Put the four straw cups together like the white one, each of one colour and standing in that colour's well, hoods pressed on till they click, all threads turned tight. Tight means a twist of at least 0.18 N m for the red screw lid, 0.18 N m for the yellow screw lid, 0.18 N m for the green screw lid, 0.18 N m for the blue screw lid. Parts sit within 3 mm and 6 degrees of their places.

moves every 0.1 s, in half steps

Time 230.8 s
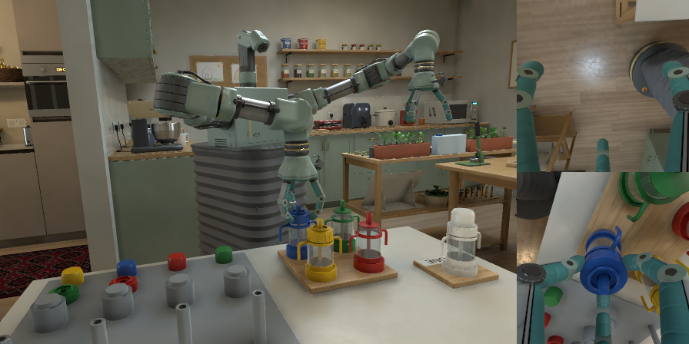C510 R522563455501600499516499401048t500469645i528517645m473516645e454489447 L639509545500600500427500431142t500582647i571459647m429459647e619467611

R497512502501630502500
R497510502503632501500
R497510502500632500500
R496510500500632500500
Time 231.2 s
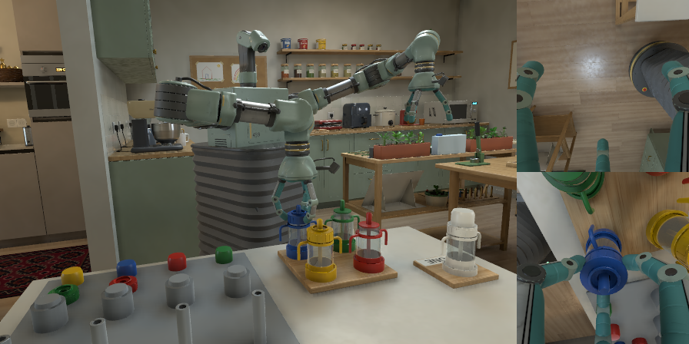C510 R523563455500600500442500419048t500469645i528517645m473517645e453492446 L639509545500600500427500431142t500582647i571459647m429459647e619467611

R497510502500632500500
R496510500502632499500
R495510503502632499500
R495510503501634502500
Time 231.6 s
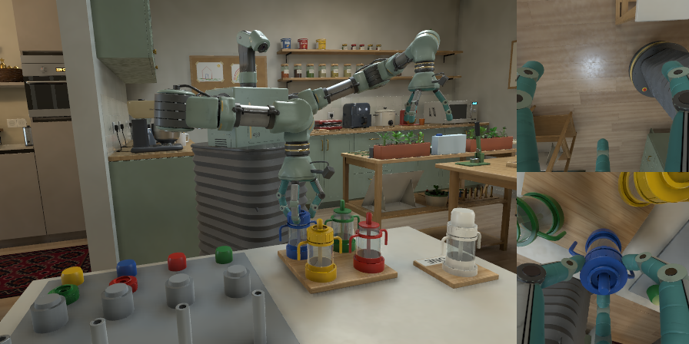C510 R523563455501600500401501485048t500469645i528517645m473516645e453497446 L639509545500600500427500431142t500582647i571459647m429459647e619467611

R495510503501634502500
R495508503501632502500
R495508503500632500500
R495508503500632500500
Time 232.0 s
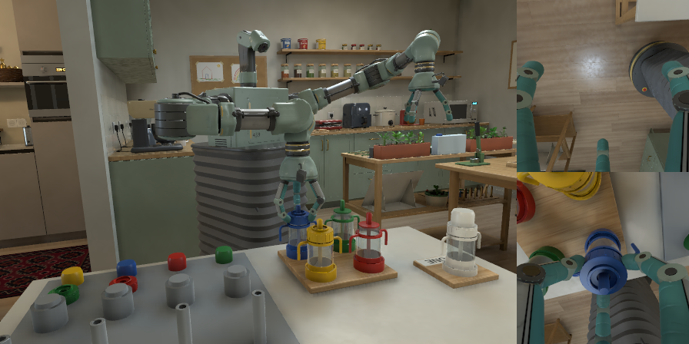C510 R523563455500600499420500561048t500468645i529516645m473516645e453501446 L639509545500600500427500431142t500582647i571459647m429459647e619467611

R495508503502632499500
R495508503502632499500
R495508503502632499500
R495508503501632502500
